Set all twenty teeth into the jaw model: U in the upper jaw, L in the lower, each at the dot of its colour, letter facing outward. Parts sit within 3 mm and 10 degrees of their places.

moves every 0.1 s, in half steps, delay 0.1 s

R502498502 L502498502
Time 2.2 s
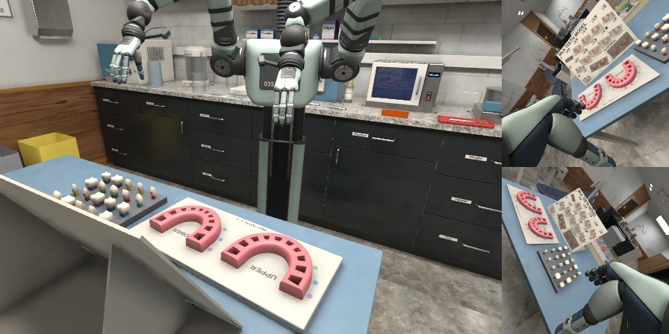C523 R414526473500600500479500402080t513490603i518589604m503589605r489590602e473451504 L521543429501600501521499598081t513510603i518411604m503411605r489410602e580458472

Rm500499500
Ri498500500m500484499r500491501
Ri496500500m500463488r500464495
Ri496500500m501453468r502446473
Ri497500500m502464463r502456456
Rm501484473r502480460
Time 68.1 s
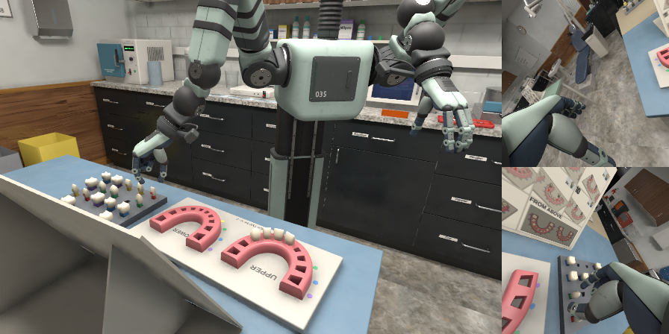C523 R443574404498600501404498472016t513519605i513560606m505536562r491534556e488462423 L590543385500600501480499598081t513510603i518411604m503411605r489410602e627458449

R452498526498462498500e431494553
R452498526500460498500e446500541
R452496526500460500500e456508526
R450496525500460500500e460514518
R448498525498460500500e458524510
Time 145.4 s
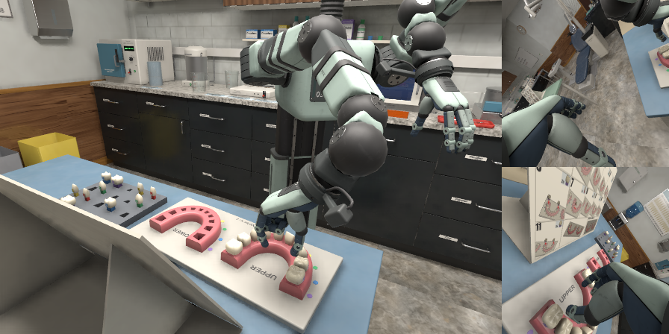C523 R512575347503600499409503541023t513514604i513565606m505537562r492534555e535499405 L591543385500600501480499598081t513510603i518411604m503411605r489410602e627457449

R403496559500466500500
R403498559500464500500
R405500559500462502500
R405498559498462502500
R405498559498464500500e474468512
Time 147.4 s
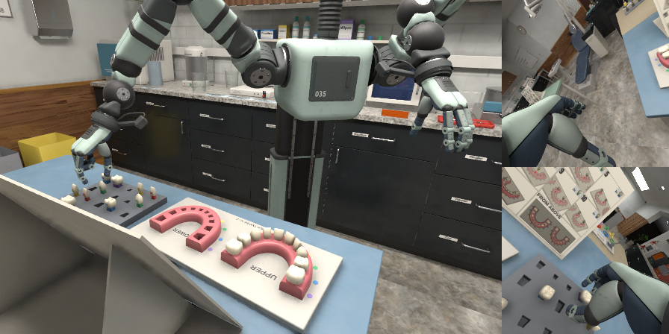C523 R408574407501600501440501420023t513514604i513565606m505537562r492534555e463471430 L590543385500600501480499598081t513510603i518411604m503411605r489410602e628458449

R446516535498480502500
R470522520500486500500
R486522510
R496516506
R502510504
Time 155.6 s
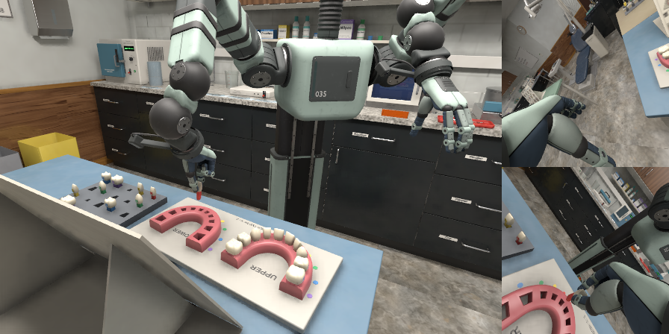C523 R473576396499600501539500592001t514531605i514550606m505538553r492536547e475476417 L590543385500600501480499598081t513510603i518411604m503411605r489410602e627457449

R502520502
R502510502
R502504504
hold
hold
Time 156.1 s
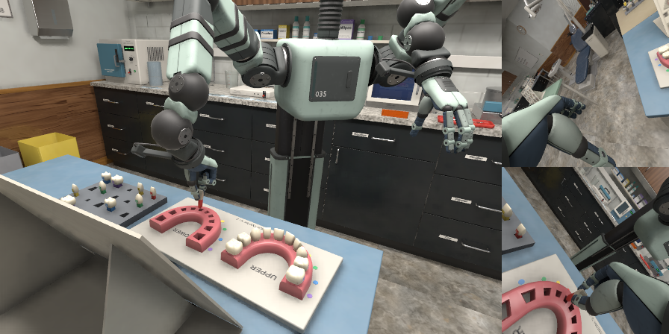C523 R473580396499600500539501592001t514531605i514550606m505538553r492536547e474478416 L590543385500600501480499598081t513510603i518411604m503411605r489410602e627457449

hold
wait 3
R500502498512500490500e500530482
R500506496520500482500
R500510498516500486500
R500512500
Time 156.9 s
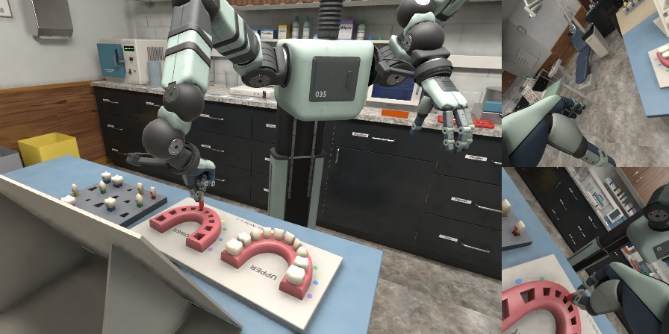C523 R473581396508599510538488592001t514531605i514550606m505538553r492536547e475484412 L590543385500600501480499598081t513510603i518411604m503411605r489410602e627458449

R502516504
R502520506
R502518504
R502516502
R502510502
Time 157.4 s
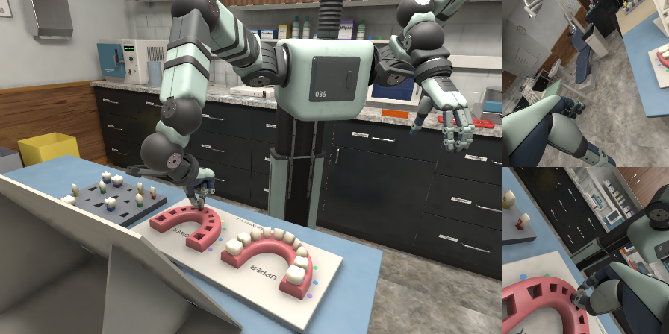C523 R473586396508599510538488592001t514530605i514550606m505538553r492536547e474487411 L590543385500600501480499598081t513510603i518411604m503411605r489410602e627458449

R502506504
hold
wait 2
Rt501511497i501489496
Rt500504499i500496499
Rt500499500i500501500
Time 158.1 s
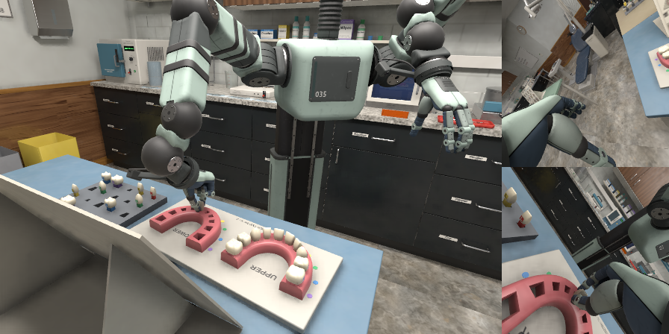C523 R473587396508599510538488592001t514530605i514550606m505538553r492536547e474489410 L590543385500600501480499598081t513510603i518411604m503411605r489410602e627458449

R502500502
Rt500499500i500501500
Rt500499500i500501500
Rt500496500i500503500
Rt500491500i500506499m500499503r500499502
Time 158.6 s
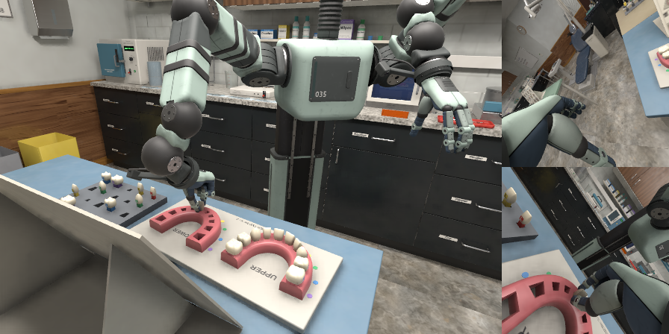C523 R473587396508599510538488592004t514529605i514552606m505538553r492536547e474489410 L590543385500600501480499598081t513510603i518411604m503411605r489410602e627458449

Rt499489500i499506500m500500505r500499504
Rt498489500i499503500m500500505r500499504
Rt498491500i499501500m500500505r500499505
Rt498493500m500499504r500499505
Rm500500502
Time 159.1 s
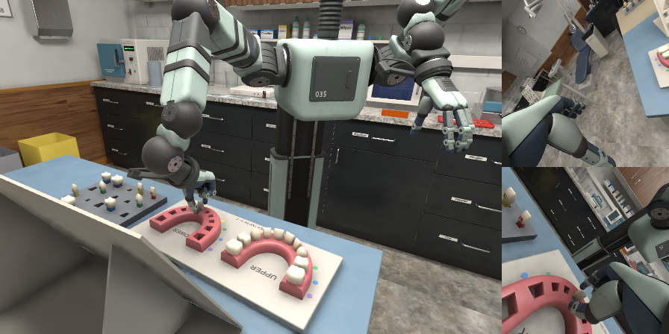C523 R473587396508599510538488592016t513518604i513558605m505537560r492534553e474489410 L590543385500600501480499598081t513510603i518411604m503411605r489410602e627458449

R500490502t499500501m500500502
R500476504t500504501r500500501
R498460506
R492450510498502502500m500500501
R468452524496504504500t500502500
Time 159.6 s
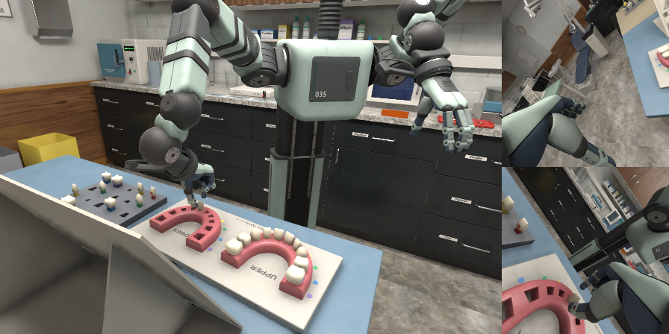C523 R473581396508599510538488592015t512520605i513558605m506537562r492534555e474485412 L590543385500600501480499598081t513510603i518411604m503411605r489410602e627458449

R442462539496506504500
R425476551496506506500
R417488557494506506500
R417496557494506506500
R421500555494506506500
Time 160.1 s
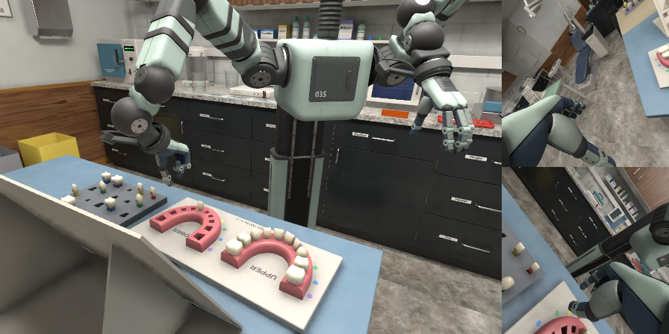C523 R455574407504600504544494590014t512521605i513558605m506537562r492534555e468477421 L590543385500600501480499598081t513510603i518411604m503411605r489410602e627458449

R431508549494506506500
R446514539496506506500
R466518524498504506500
R484522512498502504500
R496518506
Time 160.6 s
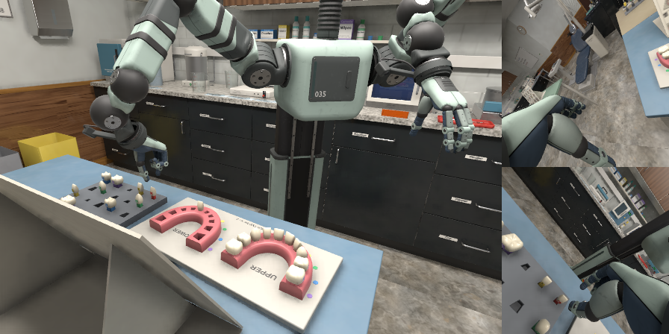C523 R440579417500600500548500588014t512521605i513558605m506537562r492534555e460478426 L590543385500600501480499598081t513510603i518411604m503411605r489410602e628458449

R502512504
R502506502
hold
hold
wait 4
R502510504
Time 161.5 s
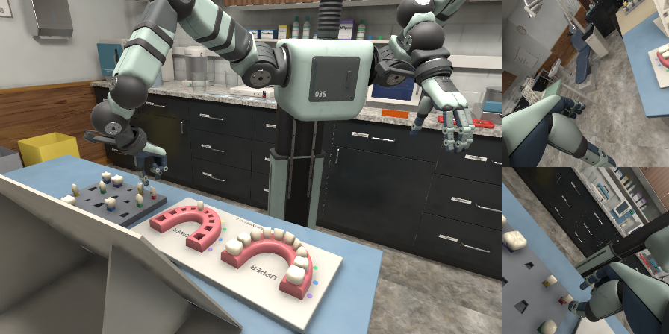C523 R440581417499600500548500588014t512521605i513558605m506537562r492534555e460480426 L590543385500600501480499598081t513510603i518411604m503411605r489410602e628458449

R502524504
R500530502500502498500
R500530502
R502522502
R502514504
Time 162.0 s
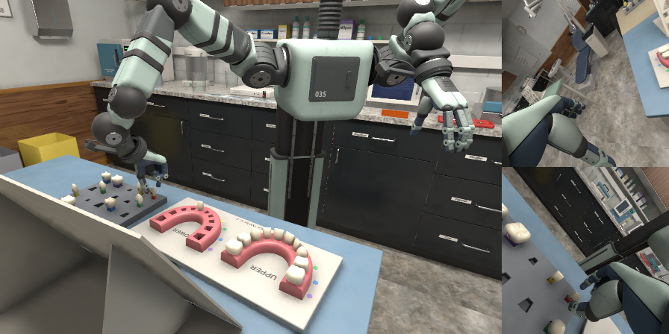C523 R439587417500600500549499587014t512521605i513558605m506537562r492534555e458484425 L590543385500600501480499598081t513510603i518411604m503411605r489410602e627458449

R502506502
hold
hold
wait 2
Rt500504500i500496500
Rt500506500i500495500
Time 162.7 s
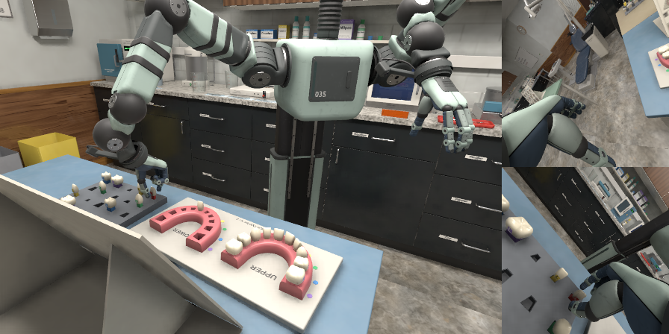C523 R440589417500600500549500587013t512522605i513557605m506537562r492534555e457486424 L590543385500600501480499598081t513510603i518411604m503411605r489410602e628458449

Ri500495500
Rt500506500i500495500
Rt500506500i500495500
Rt500506500i500494500
Rt500503499i500497499
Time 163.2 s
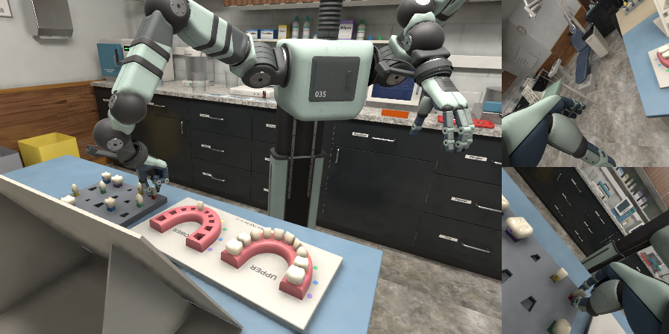C523 R440589417500600500549500587002t512529605i513551606m506537562r492534555e457486424 L590543385500600501480499598081t513510603i518411604m503411605r489410602e628458449

Rt501508497i502492497m500500499r500500499
Rt501513495i502487495m500500497r500500497
Rt502515494i503486494
R502490504t501515495i502485495m500500497
R502474504m500500497r500500498
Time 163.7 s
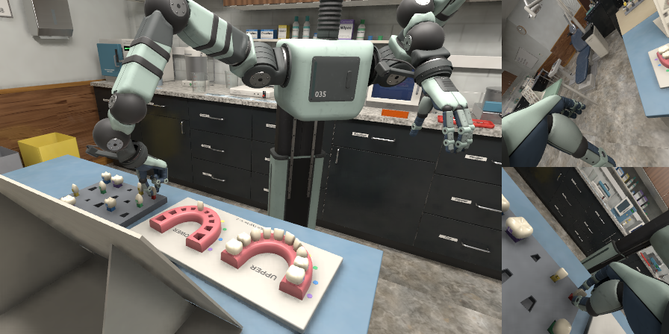C523 R440589417500600500549499587001t512530604i514550605m506537559r492534552e457485425 L590543385500600501480499598081t513510603i518411604m503411605r489410602e628458449

R502460502500492500500t502515495i502486495r500500498
R504458502500478500500m500500497r500500498
R506462500500468500500
R508470498500462500500m500500498r500500498
R508474498500460502500m500500498
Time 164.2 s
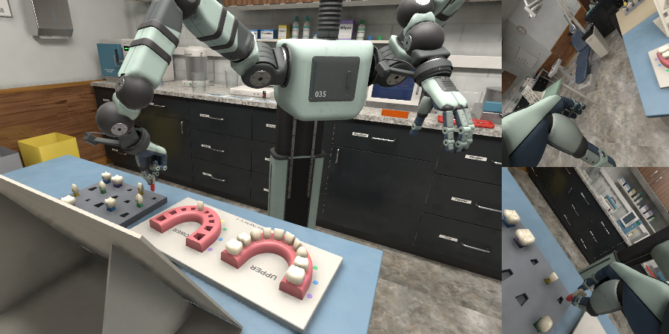C523 R440580417500600500533500594001t512530605i514550606m506537556r492534550e463479424 L590543385500600501480499598081t513510603i518411604m503411605r489410602e628458449

R508478498500460502500
R512480496500462500500m500500498r500501499
R514480496500462500500
R516480494500460500500
R518482492500460500500m500501499r500501499
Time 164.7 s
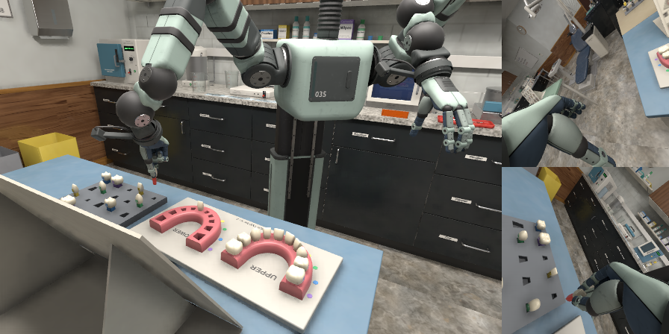C523 R443574415499600500497500600001t512530605i514550606m506537553r492535548e475472420 L590543385500600501480499598081t513510603i518411604m503411605r489410602e627458449

R520486492500462500500
R520488492500462500500
R520490490500462500500
R522490490500462500500
R522492490500462500500
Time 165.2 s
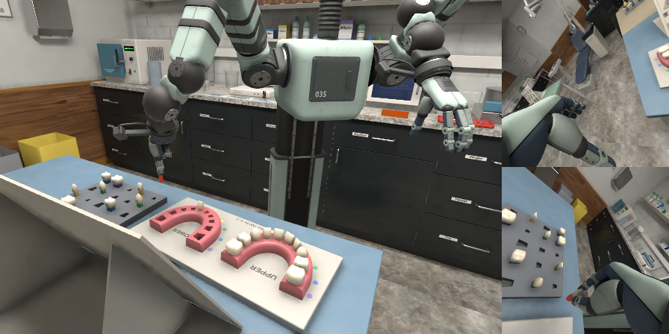C523 R448571412499600500458499591001t512530605i514550606m506538552r492535547e489467418 L590543385500600501480499598081t513510603i518411604m503411605r489410602e627458449

R522494490500460500500
R522494490500460500500
R522496490500462500500
R524496490498462500500
R524498490498462500500
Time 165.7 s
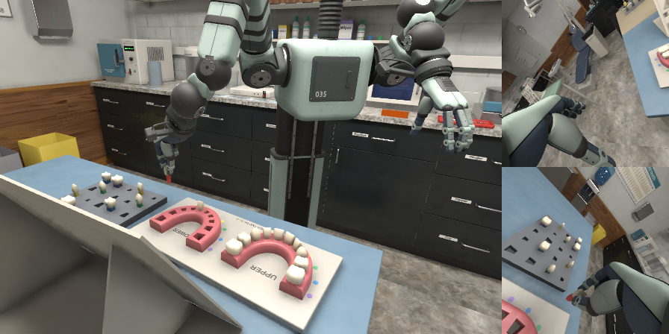C523 R454570408499600500429499570001t512530605i514550606m506538552r492535547e498464419 L590543385500600501480499598081t513510603i518411604m503411605r489410602e627458449

R522498488500460500500t504515494r500501499
R522498488500460500500
R522496490500462500500
R522498490500462500500
R522498490500462500500t501514495
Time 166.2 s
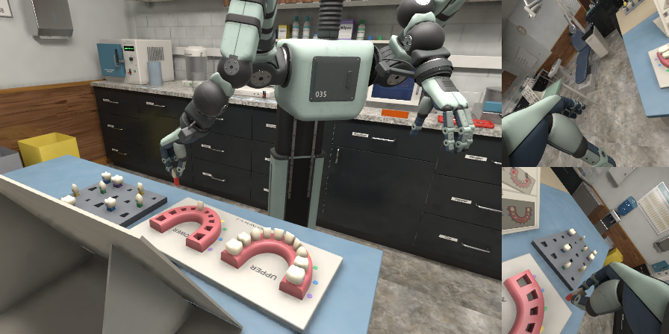C523 R459570404499600500408499540001t515530604i514550606m506538552r492536546e506462420 L590543385500600501480499598081t513510603i518411604m503411605r489410602e627458449

R522498490500462500500
R522498490498460500500
R522498490498460500500
R522498490500462500500
R522498488500462500500
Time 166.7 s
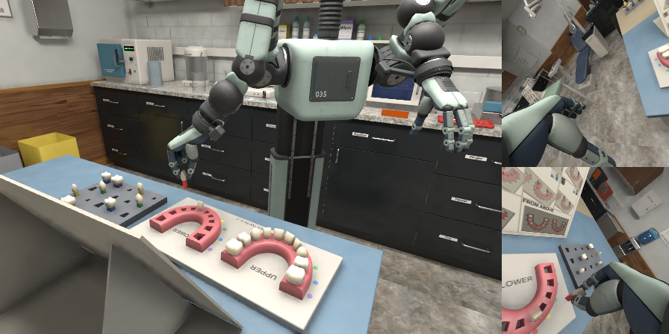C523 R464570401499600499400499508001t514530604i514550606m506538552r492536546e511460422 L590543385500600501480499598081t513510603i518411604m503411605r489410602e627458449

R522498488500460500500
R522500490500462500500
R522500490498462500500
R520500490498462500500
R520502490500460500500
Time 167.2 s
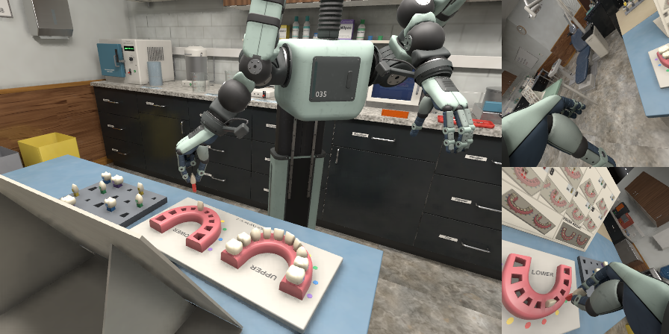C523 R470570397499600499404499472001t514530604i514550606m506538552r492536546e513459424 L590543385500600501480499598081t513510603i518411604m503411605r489410602e627458449

R520504490500460500500
R520504490500462500500
R520508490500462500500
R518514492500464500500
R514522496500466498500
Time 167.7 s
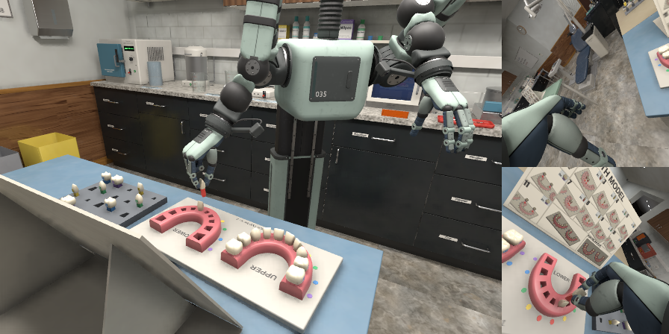C523 R475572394499600499420498440001t514530604i514550606m506538552r492536546e510458424 L590543385500600501480499598081t513510603i518411604m503411605r489410602e627458449

R508528498498476498500
R504528500498490500500
R502522502500498500500
R502514502
R502508502
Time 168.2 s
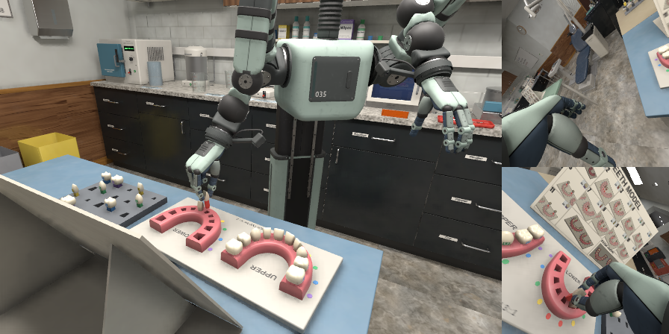C523 R477579393500600499430499429001t514530604i514550606m506538552r492536546e506463418 L590543385500600501480499598081t513510603i518411604m503411605r489410602e627458449

hold
Rt500514495i502485494
R500498502
hold
hold
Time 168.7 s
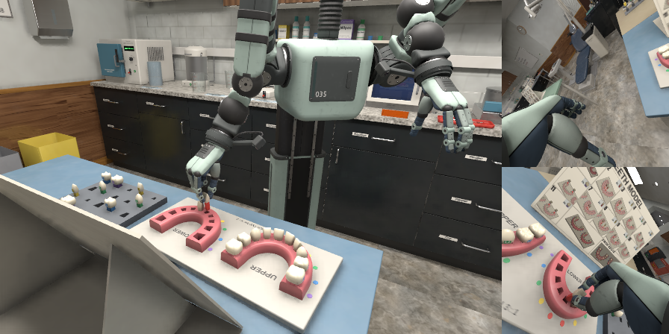C523 R477580393500600499430499429001t513530604i514550606m506538552r492536546e506464417 L590543385500600501480499598081t513510603i518411604m503411605r489410602e627458449

hold
hold
R500502506494498510500
R500506508490496518500
R504510506492498514500
R504512504
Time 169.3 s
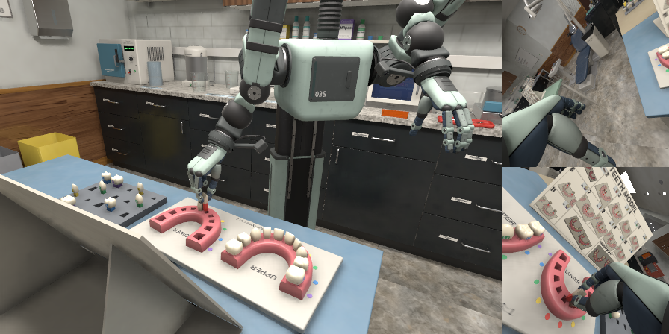C523 R476581394492600495431490428001t513530604i514550606m506538552r492536546e513468414 L590543385500600501480499598081t513510603i518411604m503411605r489410602e627458449

R500518504
R498520504
R500520502
R500516502
R502510502
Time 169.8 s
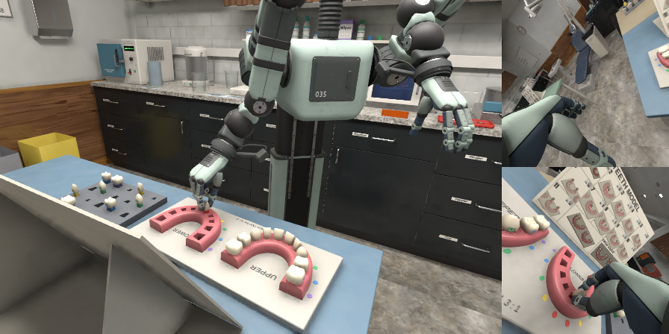C523 R477586394491599494431489428001t513530604i514550606m506538552r492536546e517476409 L590543385500600501480499598081t513510603i518411604m503411605r489410602e627458449

R500504502
R500502502
hold
hold
hold
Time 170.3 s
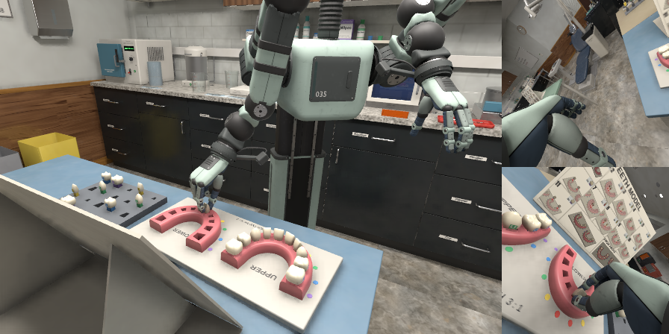C523 R477587394491599494431489428001t513530604i514550606m506538552r492536546e518478408 L590543385500600501480499598081t513510603i518411604m503411605r489410602e627458449

hold
Rt501510497i502488496
Rt500504499i500496499
Rt500499500i500501500
hold
Rt500499500
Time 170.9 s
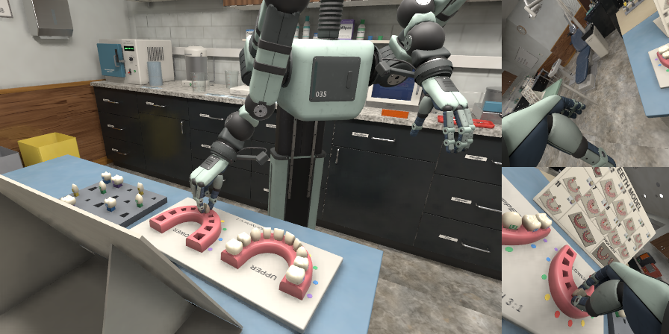C523 R477587394491599494431489428003t513529605i514552606m506538552r492536546e518478408 L590543385500600501480499598081t513510603i518411604m503411605r489410602e627458449

Rt500499500i500501500
Rt500497500i500503500
Rt500492500i499507499m500499503r500499502
Rt499490500i499506499m500499505r500498505
Rt499490500i499503500r500498506
Rt499492500m500500505r500498505
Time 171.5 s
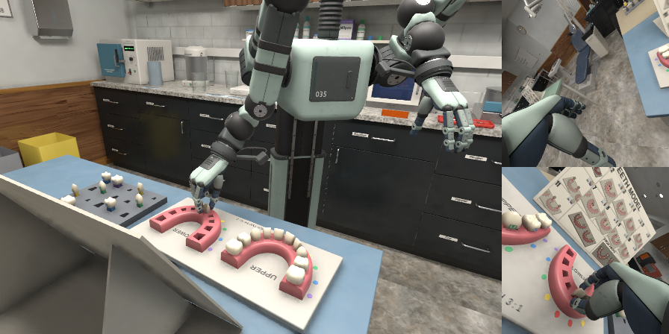C523 R477587394491599494431489428012t513523604i513558605m506537556r492535550e518478408 L590543385500600501480499598081t513510603i518411604m503411605r489410602e627458449

Rt500497500m500500505r500499504
R500496502t500502500r500500503
R500486502
R500476502t500503500
R494460504500498500500m499500501
